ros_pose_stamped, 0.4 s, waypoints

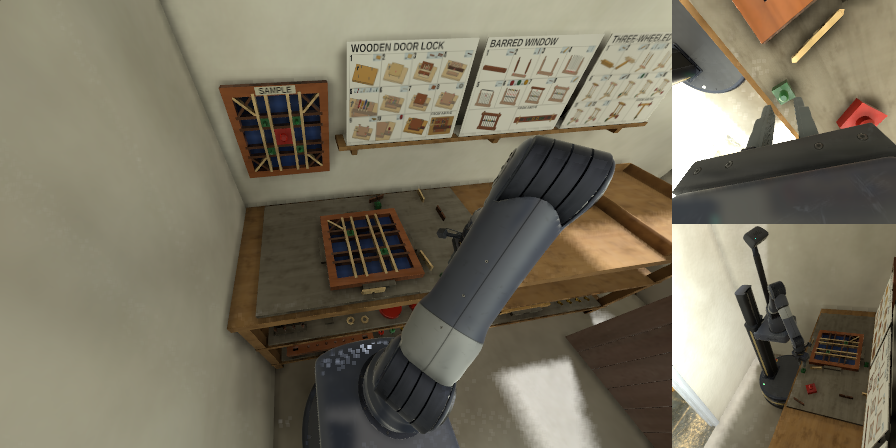R 360 -314 103, 1 1 -100, 95 -30 0, 29. Base. Head -8 48. Camera 19 141 769, 66 -10 -74, -15 -99 0
pose: {position: {x: 0.3596, y: -0.3143, z: 0.1027}, orientation: {x: -0.806, y: -0.592, z: -0.004, w: 0.002}}
gripper: {position: 0.0285}
base: {forward: 0.0000, left: 0.0000, turn_left: 0.000}
head: {pan: -0.148, tilt: 0.836}

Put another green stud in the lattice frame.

pose: {position: {x: 0.3593, y: -0.3131, z: 0.0562}, orientation: {x: -0.806, y: -0.592, z: -0.004, w: 0.001}}
